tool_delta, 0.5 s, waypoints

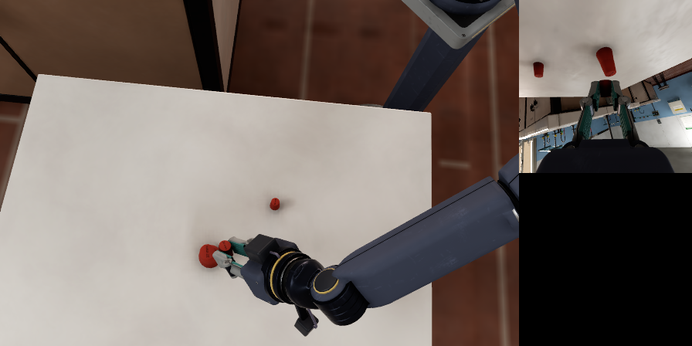R -38 720 103, -57 76 31, -69 -23 -68, 19. Camera 1600, 1 95 30, 100 -1 0

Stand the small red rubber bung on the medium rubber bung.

R497512507498482464496
